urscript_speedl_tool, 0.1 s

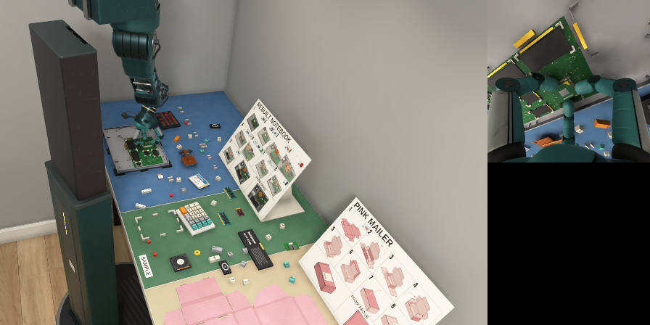R -266 1123 1523, 0 100 0, 59 0 81, 32, tips 0 -27 137, 17 10 135, -23 13 137. Base. Camera 1139, 8 61 79, 99 -14 0

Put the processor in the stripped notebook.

speedl(in_tool([0.000, 0.000, 0.000, 0.00, 0.00, 0.00]), a=5)
rq_move(227)
set_thumb([0.000, 0.000, 0.000])
set_index([0.000, 0.000, 0.000])
set_middle([0.000, 0.000, 0.000])
set_base([0.000, 0.000, 0.00])
